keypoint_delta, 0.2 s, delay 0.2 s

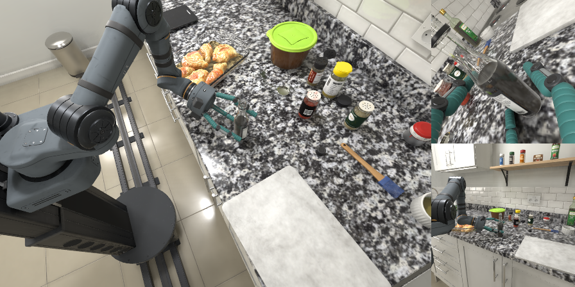R 63 590 403, 83 30 -47, -50 1 -87, 89. Camera 647, -5 86 50, 100 6 0

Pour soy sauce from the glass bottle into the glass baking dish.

R502501499479500465519499534
